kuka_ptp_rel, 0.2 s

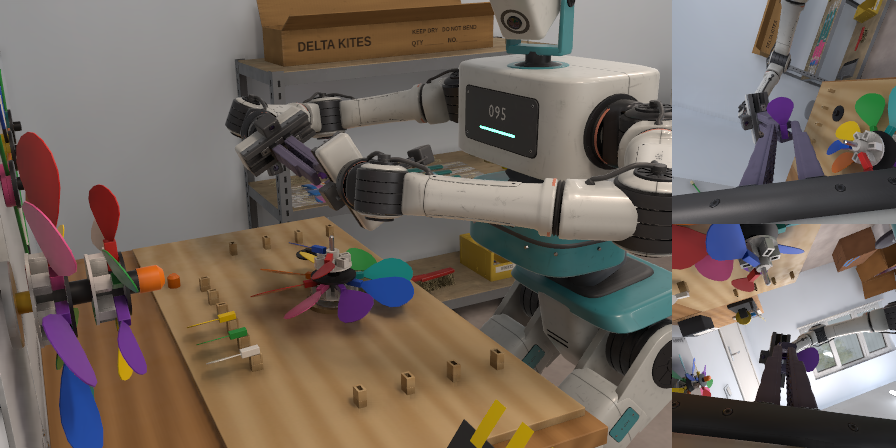R joints 75 46 -68 91 -31 60 -42, 470 -17 231, -14 97 -20, -89 -3 46, 7. L joints 88 48 -86 92 -14 56 38, 466 15 239, -14 -98 -16, -46 21 -86, 22. Torso joints 213. Base. Camera 884 1029 533, -37 -87 -33, -91 40 -4

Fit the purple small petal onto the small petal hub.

L: GRIP(7.8)
